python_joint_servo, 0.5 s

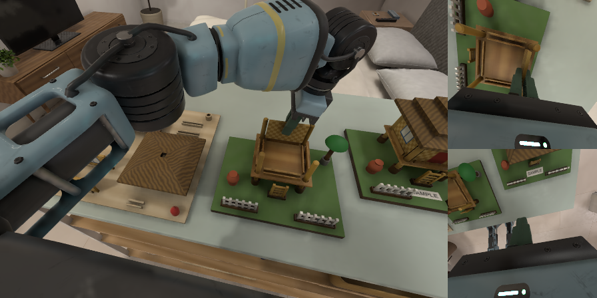R joints 14 130 27 111 128 -83 34, 421 -351 279, 0 -1 -100, -1 -100 1, 0. L joints 125 -12 -94 50 -86 97 -28, 558 -69 124, 0 15 -99, 100 0 0, 5. Torso joints 384. Base. Head 11 51. Camera 197 15 461, 61 13 -78, 20 -98 0
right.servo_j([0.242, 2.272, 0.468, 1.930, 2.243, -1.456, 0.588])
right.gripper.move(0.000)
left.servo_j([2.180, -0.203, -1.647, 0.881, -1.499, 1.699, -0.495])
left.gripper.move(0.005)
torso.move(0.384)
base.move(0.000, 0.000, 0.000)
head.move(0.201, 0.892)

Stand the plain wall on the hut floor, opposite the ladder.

left.servo_j([2.170, -0.230, -1.654, 0.807, -1.508, 1.693, -0.551])
left.gripper.move(0.000)
